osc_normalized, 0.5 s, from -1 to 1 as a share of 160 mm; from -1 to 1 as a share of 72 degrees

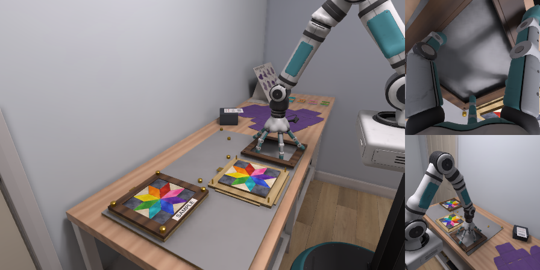R 453 -48 37, 0 0 -100, 13 99 0, 155, tips 0 -82 147, 110 -35 132, 52 71 147, -51 71 147, -112 -36 130. Base. Camera 296 937 520, 43 -81 -40, -89 -46 -3

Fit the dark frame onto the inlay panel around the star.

[0.066, 0.459, 0.219, -0.003, -0.001, 0.011, -1.00, 0.000, 0.000, 0.000, 0.000, 0.000, 0.000, 0.000, 0.000, 0.000, 0.000, 0.000, 0.000, 0.000, 0.000, 0.000, 0.000, 0.000, 0.000]
